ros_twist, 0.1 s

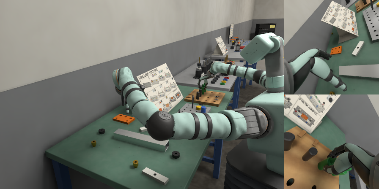R 675 -412 70, 0 0 -100, 100 6 0, 24, tips 13 20 105, 20 56 106, 5 58 106. L 570 392 194, 0 0 -100, -87 50 0, 81, tips 13 10 103, 18 -89 104, 3 -90 105. Base. Camera -171 914 589, 72 -61 -34, -66 -75 -4

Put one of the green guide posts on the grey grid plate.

right_twist: {linear: {x: 0.000, y: 0.000, z: 0.000}, angular: {x: 0.00, y: 0.00, z: 0.00}}
right_gripper: {position: 0.007}
right_thumb: {thumb_x: 0.005, thumb_y: 0.045, thumb_z: -0.005}
right_index: {index_x: -0.003, index_y: -0.026, index_z: -0.004}
right_middle: {middle_x: 0.000, middle_y: -0.014, middle_z: -0.007}
left_twist: {linear: {x: 0.000, y: 0.000, z: 0.000}, angular: {x: 0.00, y: 0.00, z: 0.00}}
left_gripper: {position: 0.081}
left_thumb: {thumb_x: 0.000, thumb_y: 0.000, thumb_z: 0.000}
left_index: {index_x: 0.000, index_y: 0.000, index_z: 0.000}
left_middle: {middle_x: 0.000, middle_y: 0.000, middle_z: 0.000}
cmd_vel: {linear: {x: 0.000, y: 0.000}, angular: {z: 0.00}}
